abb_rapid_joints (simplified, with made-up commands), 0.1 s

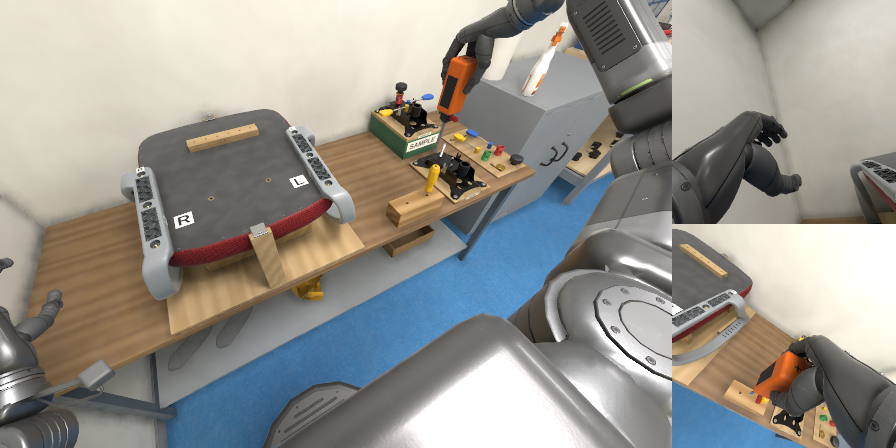R joints 88 79 -55 76 88 -84 -3, 448 -561 475, 1 8 -100, 100 0 1, 36, tips 15 21 124, 24 71 126, 6 72 126, -10 43 56, -22 41 51. L joints -15 26 -1 130 -63 -21 97, 444 277 354, 96 -8 -28, -30 -23 -93, 60, tips 15 -9 124, 21 -84 125, 4 -84 125, -13 -85 121, -28 -87 109. Torso joints 366. Base. Head -29 50. Camera 55 -39 714, 56 -31 -77, -49 -87 0
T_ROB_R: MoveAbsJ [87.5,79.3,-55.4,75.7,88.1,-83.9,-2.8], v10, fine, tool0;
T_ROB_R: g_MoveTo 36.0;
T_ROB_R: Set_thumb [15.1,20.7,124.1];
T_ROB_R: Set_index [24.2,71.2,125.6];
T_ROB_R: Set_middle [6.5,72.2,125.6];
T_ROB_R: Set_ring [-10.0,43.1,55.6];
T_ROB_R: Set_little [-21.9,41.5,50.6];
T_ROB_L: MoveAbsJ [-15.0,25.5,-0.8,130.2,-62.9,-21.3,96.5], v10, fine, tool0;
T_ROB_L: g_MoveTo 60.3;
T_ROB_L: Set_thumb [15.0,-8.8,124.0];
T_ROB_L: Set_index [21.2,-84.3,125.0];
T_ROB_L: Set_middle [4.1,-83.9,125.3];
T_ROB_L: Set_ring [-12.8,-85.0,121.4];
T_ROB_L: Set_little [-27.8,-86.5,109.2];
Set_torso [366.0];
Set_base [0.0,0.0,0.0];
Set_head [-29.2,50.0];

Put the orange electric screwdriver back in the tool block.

T_ROB_R: MoveAbsJ [87.7,78.7,-55.4,75.1,87.8,-84.1,-3.0], v200, fine, tool0;
T_ROB_R: g_MoveTo 21.0;
T_ROB_R: Set_thumb [17.1,52.5,113.2];
T_ROB_R: Set_index [21.9,55.7,121.5];
T_ROB_R: Set_middle [5.0,56.1,120.1];
T_ROB_R: Set_ring [-10.0,43.1,55.3];
T_ROB_R: Set_little [-21.4,41.5,50.7];
T_ROB_L: MoveAbsJ [-14.6,25.7,-1.1,129.9,-62.7,-21.5,96.3], v60, fine, tool0;
T_ROB_L: g_MoveTo 60.0;
T_ROB_L: Set_thumb [15.8,-9.6,124.0];
T_ROB_L: Set_index [21.2,-84.4,125.0];
T_ROB_L: Set_middle [4.1,-84.7,124.8];
Set_base [-7.2,3.9,-1.6];
